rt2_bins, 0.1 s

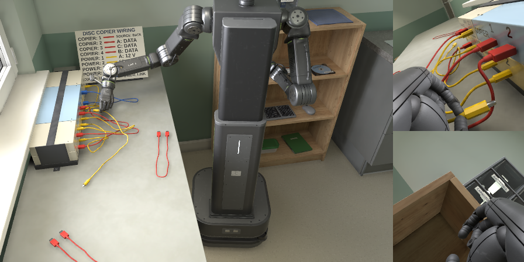R 335 -104 935, 83 27 -49, 37 40 84, 13, tips 14 21 90, 14 57 91, 6 37 62, -9 34 55, -18 32 51. L -48 647 840, -29 27 -92, 94 27 -22, 0, tips 14 -31 90, 16 -43 91, 6 -38 52, -9 -36 47, -19 -36 42. Base. Camera -1380 166 1783, 79 2 -62, 3 -100 1

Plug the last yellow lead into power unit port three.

0 128 128 128 128 128 128 213 128 128 128 128 128 128 128 128 128 128 128 128 128 128 128 127 132 126 128 128 128 255 128 128 128 128 128 128 128 128 128 128 128 128 128 128 128 128 128 128
